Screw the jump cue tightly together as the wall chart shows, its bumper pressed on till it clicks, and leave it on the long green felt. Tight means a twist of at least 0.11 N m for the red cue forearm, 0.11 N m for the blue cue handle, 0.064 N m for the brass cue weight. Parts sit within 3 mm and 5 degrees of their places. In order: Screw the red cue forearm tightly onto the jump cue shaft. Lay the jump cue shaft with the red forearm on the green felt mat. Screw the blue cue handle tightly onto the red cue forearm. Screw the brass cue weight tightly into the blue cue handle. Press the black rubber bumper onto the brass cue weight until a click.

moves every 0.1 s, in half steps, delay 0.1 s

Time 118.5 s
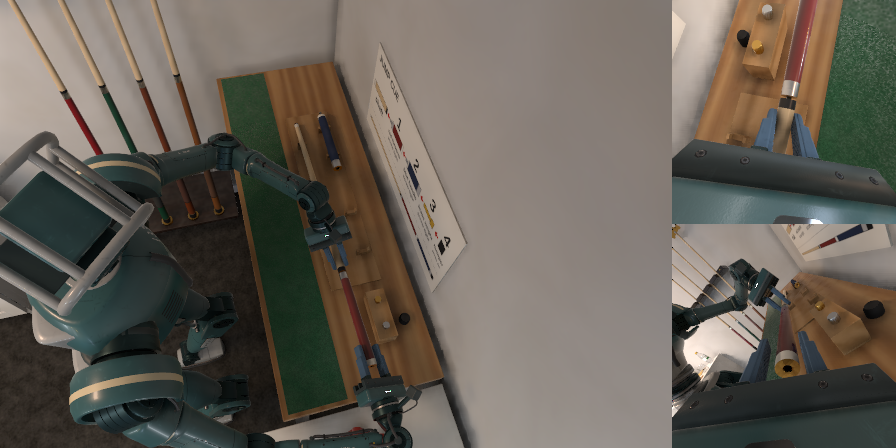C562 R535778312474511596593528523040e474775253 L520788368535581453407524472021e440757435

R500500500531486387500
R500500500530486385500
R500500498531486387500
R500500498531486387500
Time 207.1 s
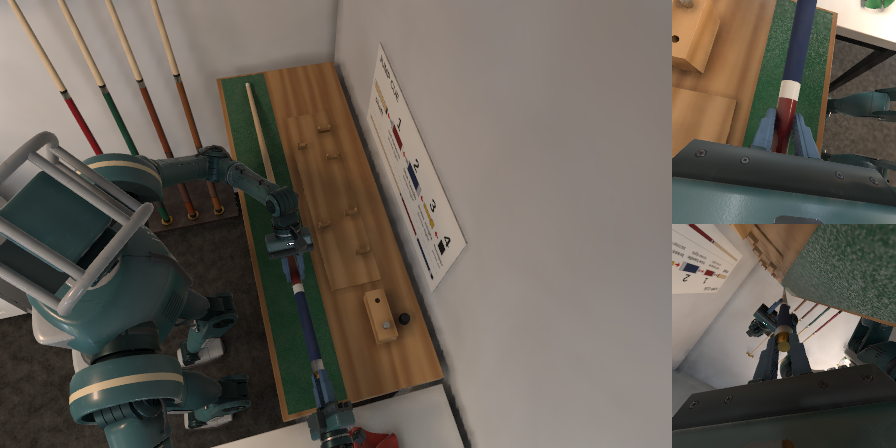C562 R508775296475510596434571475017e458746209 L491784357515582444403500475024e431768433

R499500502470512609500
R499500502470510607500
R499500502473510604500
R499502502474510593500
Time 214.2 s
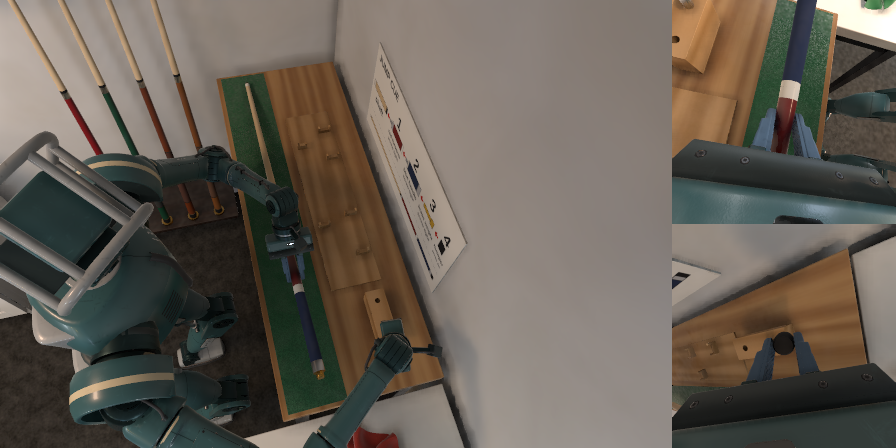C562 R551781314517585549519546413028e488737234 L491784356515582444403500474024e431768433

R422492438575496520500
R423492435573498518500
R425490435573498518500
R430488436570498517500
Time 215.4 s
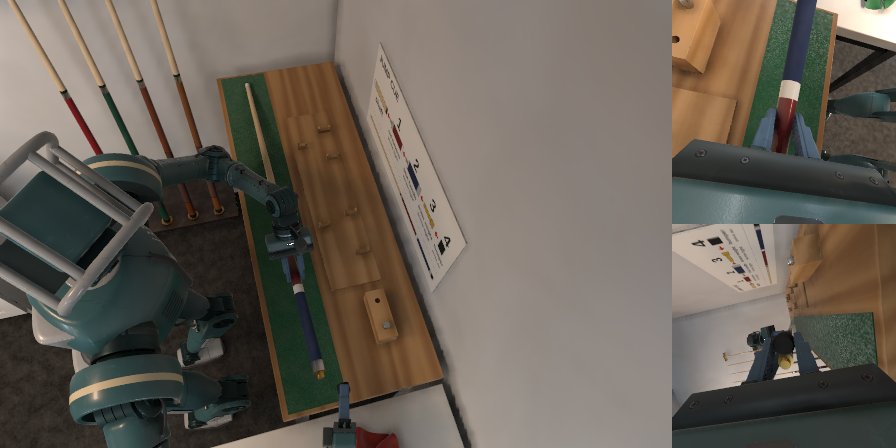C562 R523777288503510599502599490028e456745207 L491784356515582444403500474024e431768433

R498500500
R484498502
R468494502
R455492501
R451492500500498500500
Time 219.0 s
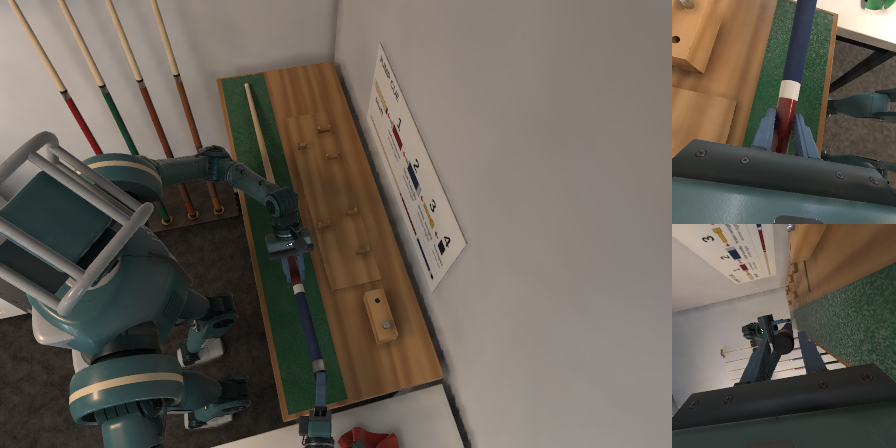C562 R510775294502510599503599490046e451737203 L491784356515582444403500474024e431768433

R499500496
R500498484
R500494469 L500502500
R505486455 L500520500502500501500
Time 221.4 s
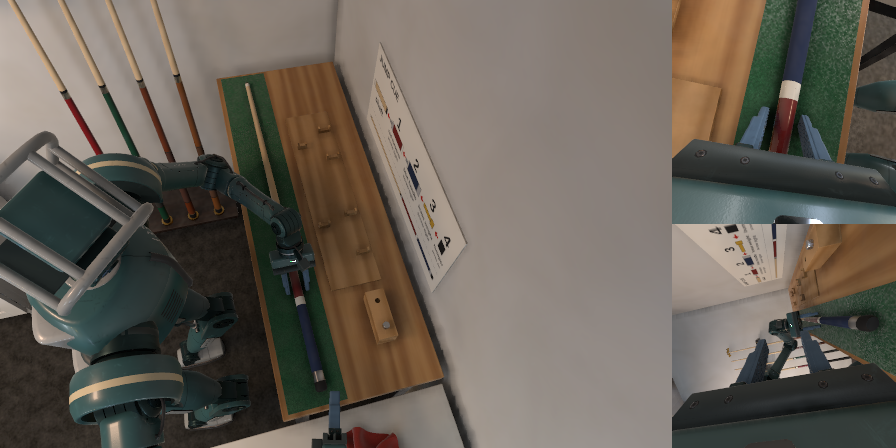C562 R517762282502511599503599489046e450729201 L492804356513587452403500474042e429773429

L499494504500500500518
L497478513
L494458526
L489434538
L487418547
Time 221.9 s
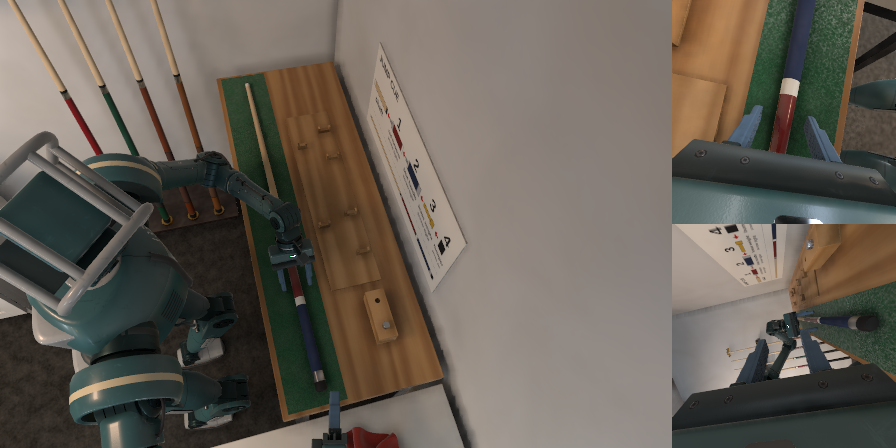C562 R517763282502511599503599489046e450729201 L491797360513587452403500474060e429770433

L486412549
L488422542
L491444531
L495464520
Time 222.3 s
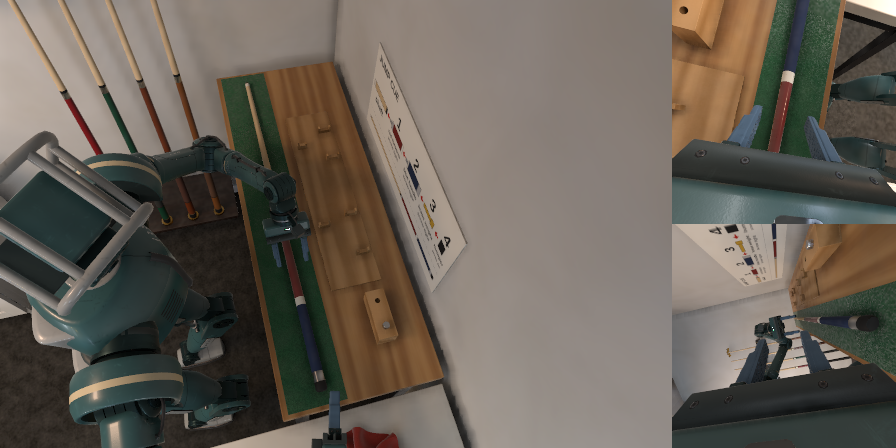C562 R516762282502511599503599489046e450729201 L488779370513587452403500474060e429763440

L498484509
hold
hold
hold
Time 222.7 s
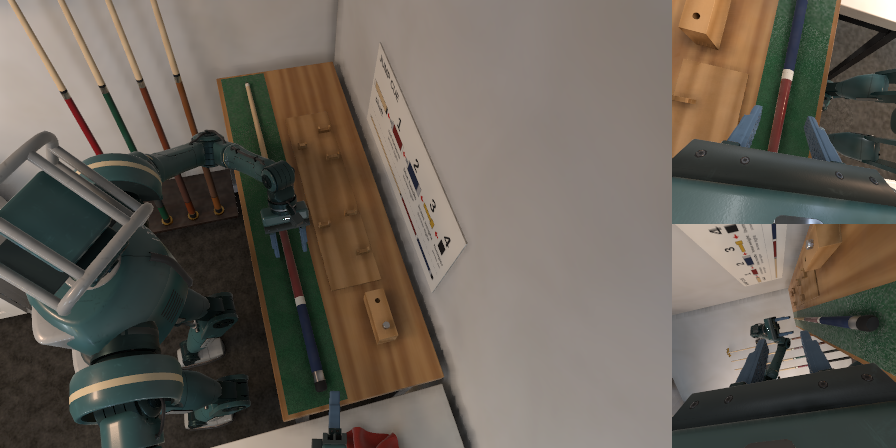C562 R517763282502511599503599489046e450729201 L488776371513587452403500474060e429762440

hold
hold
hold
hold
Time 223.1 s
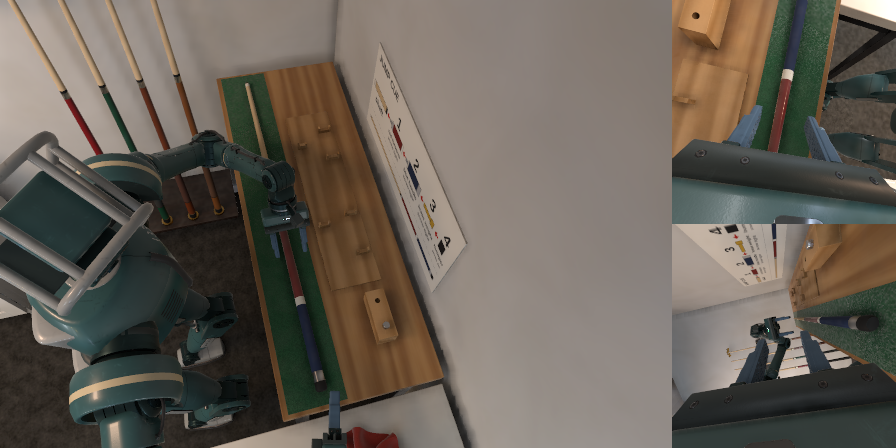C562 R517762282502511599503599489046e450729201 L488776371513587452403500474060e429762440

hold
hold
hold
hold
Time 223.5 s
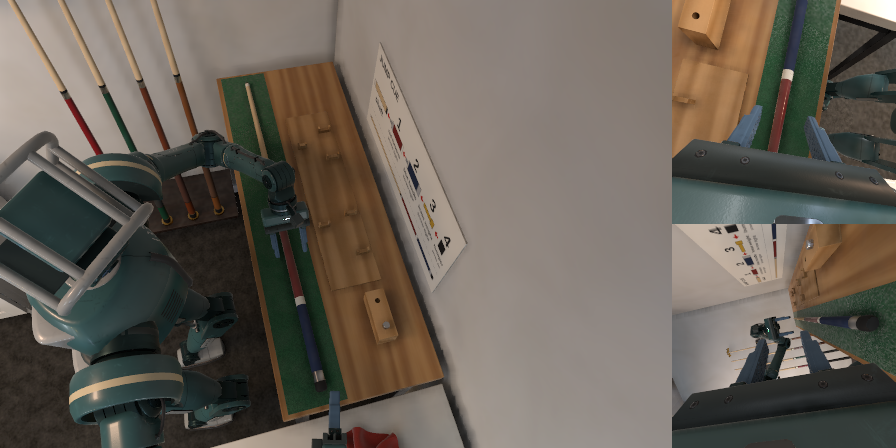C562 R516762282502511599503599489046e450729201 L488776371513587452403500474060e429762440

done
